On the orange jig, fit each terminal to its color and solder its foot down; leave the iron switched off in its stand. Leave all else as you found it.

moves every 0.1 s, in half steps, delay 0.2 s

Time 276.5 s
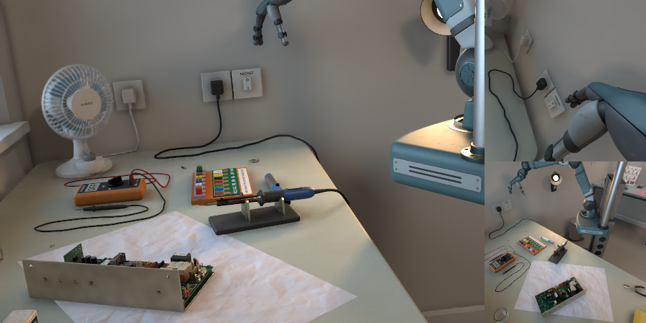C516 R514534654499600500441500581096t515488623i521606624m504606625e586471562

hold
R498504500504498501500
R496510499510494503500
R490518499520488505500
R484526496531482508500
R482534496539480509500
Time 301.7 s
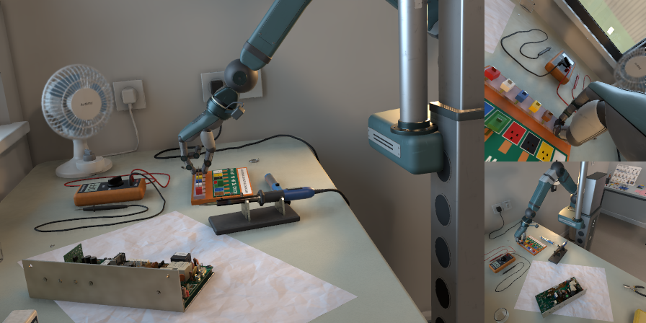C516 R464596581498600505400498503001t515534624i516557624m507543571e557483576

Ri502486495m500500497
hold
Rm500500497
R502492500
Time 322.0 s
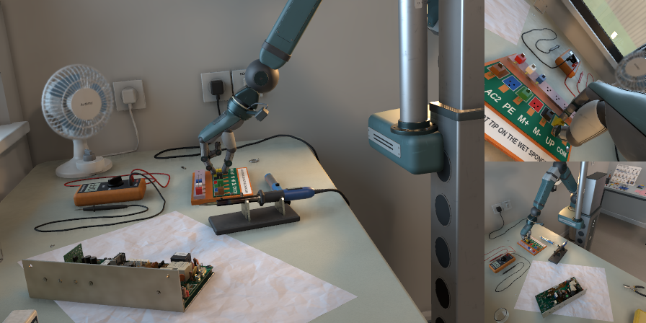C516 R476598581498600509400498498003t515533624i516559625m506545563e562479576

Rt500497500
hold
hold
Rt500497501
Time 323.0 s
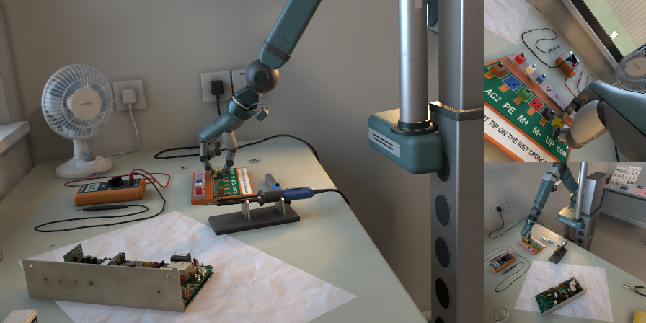C516 R476598581498600509400498498009t515529624i516562625m506545563e563478576

R494470487496502499500t499500500i499503500m500499504
R487480472494502501500m500499507
R481490457492502501500i499502501m500500505
R479496447490502501500
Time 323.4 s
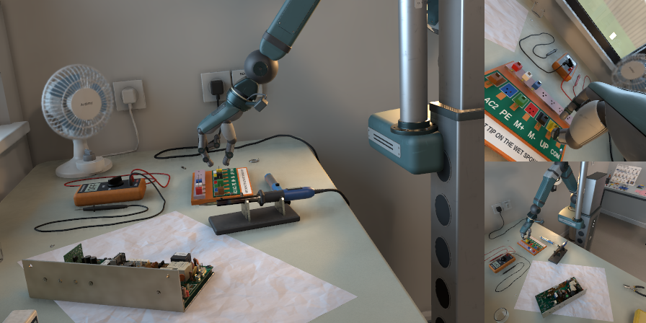C516 R475592580498600508400498498010t516528624i516564625m506544566e566476575

R477500443490502501500m500501503
R477502443490502501500m500500502
R482502451490502499500m500500502
R489502464494502499500m500500502
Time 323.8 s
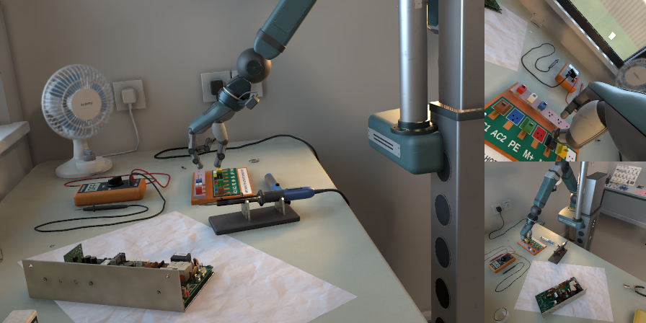C516 R471591569497600501400497500012t515528624i515566626m506544571e564477572

R493500477496500501500
hold
hold
R500500500
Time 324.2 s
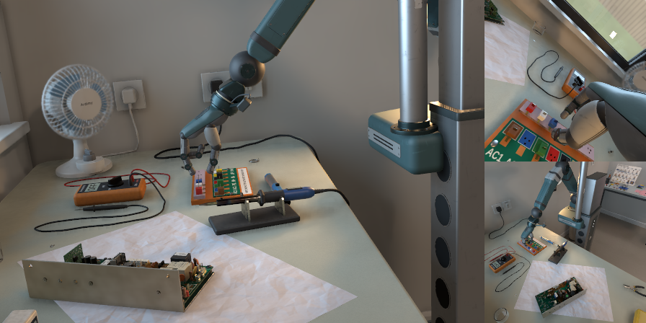C516 R468591561498600496400498501012t515528624i515566626m506543574e562479569

hold
R496504499
R490512501
R490520501
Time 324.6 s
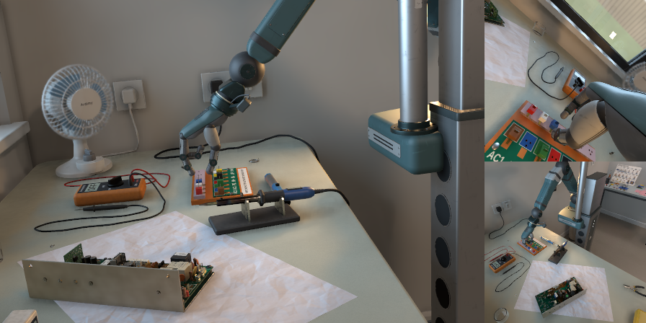C516 R467591561497600496400497501012t515528624i515566626m506544574e562479569

R494524501
R498522500i500497499
R498512500t501506499i501492498m500500499
R500504500t500501500i500498499m500500501
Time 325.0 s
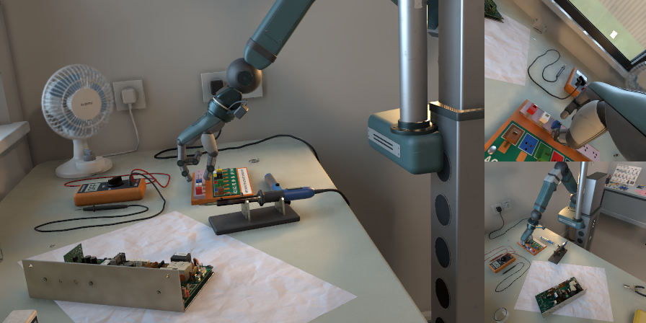C516 R466595561498600496400498501012t515528624i515566626m506544574e559482569

Rt501506499i501494499m500500499
Rt500501501i500499501m500500501
Rt500502501i500499501
Rt500497501i500499501
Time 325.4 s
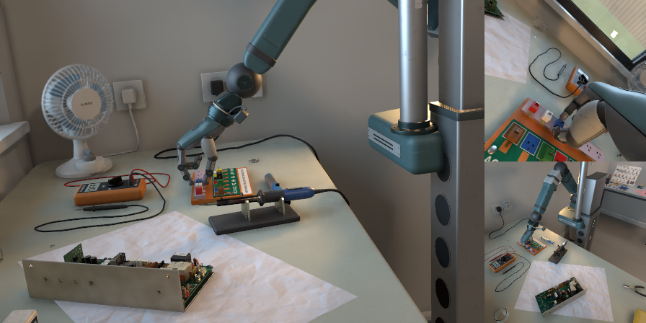C516 R465597561497600496400497501006t515531624i516561624m506543574e558482569

Ri500496500
hold
Ri501495500
Ri501496500
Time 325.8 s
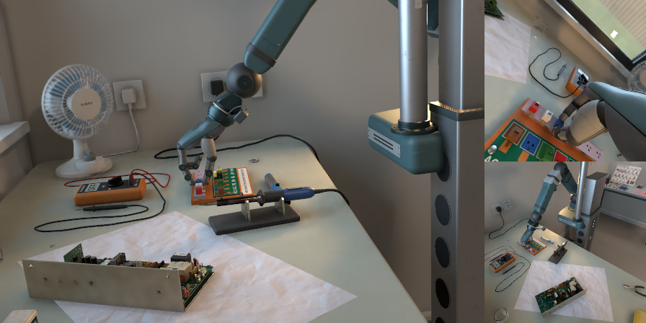C516 R465597561497600496400497501005t515531625i516559625m506543575e558482569

Rt500505499i500498499
Rt501511497i501492496m500500498
Rt501517495i502486494m500500497
Rt501517495i503485494m500500497
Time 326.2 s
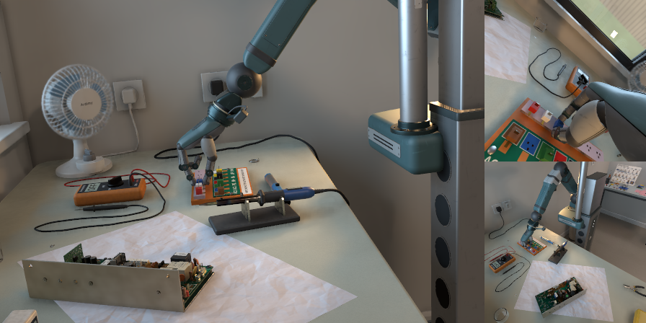C516 R465596561497600496400497501005t515530625i516556626m506543575e558482569

R500500500m500500497
Ri503485494m500500497
Rm500500497
Rm500500497
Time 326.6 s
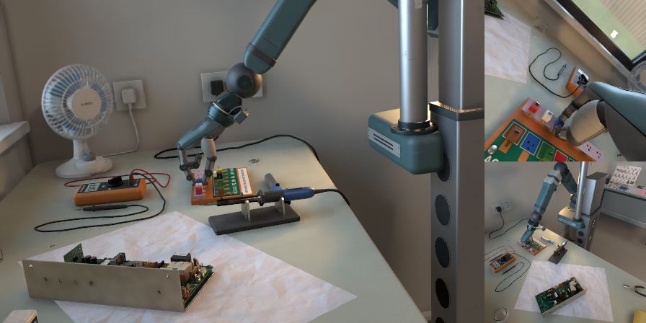C516 R466597561497600496400497501002t515533624i517555625m506544572e558482569

hold
R500492500t503515495m500500497
R500482500
R504472499m500500497
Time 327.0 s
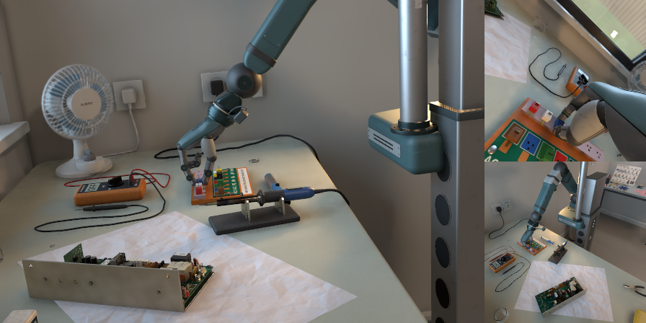C516 R465597561497600496400497501001t515533624i518555625m506544568e558482569

R508468497
R521472491
R534478484498498500500m500501498
R541494479
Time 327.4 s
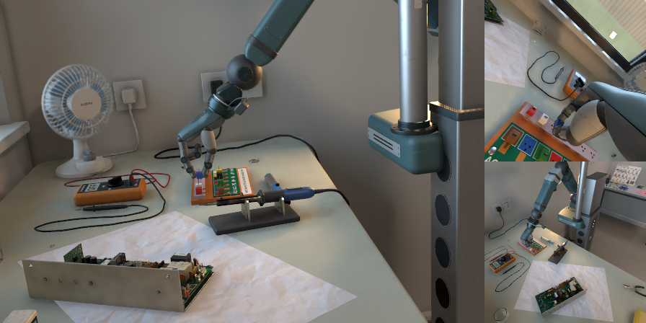C516 R466591560497600496400497501001t515533624i518555625m506544565e561480569

R541510479498496500500
R532522484
R520528488
R509524493
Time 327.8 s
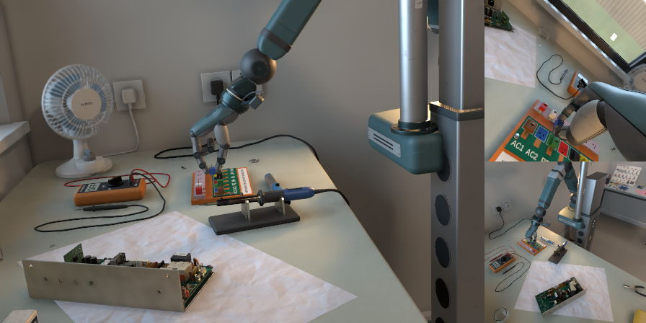C516 R473589557497600495400497500002t515533624i518555625m506545563e566476568

R502518498
R500508500
R500502500
hold
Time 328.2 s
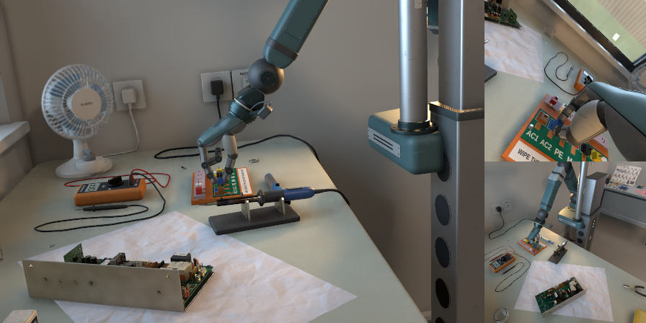C516 R477595555497600494400497499002t515533624i518555625m506545563e565477567

Rt504515495
hold
R500504500
R500506498
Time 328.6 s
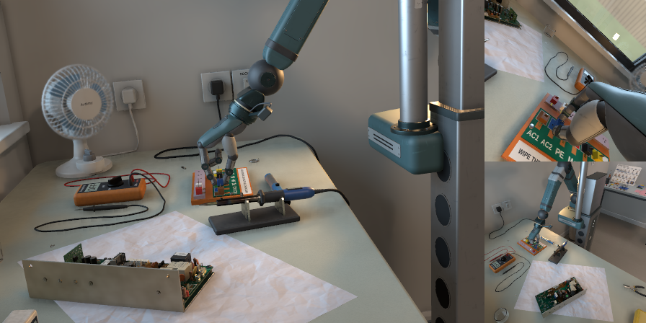C516 R477595555497600494400497499002t516533624i518555625m506545563e564477567

R502506498
hold
R500500502
hold
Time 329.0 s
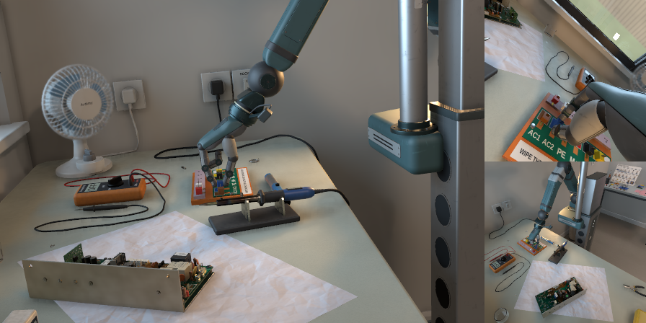C516 R477596555498600494400497499002t517533624i518555625m506545563e564478567

R498502500
hold
R500502498
hold
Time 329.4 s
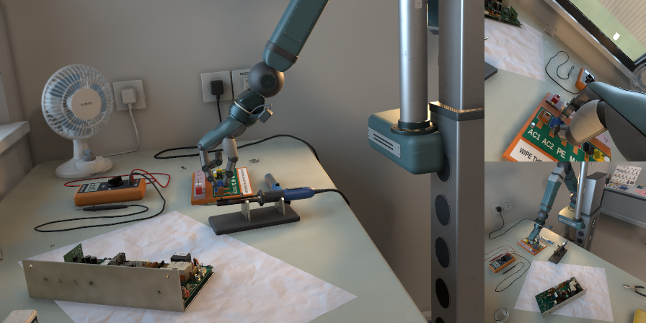C516 R477596555497600494400497499002t517533624i518555625m506545563e564478567

hold
R500504500
R500508500
R500510500
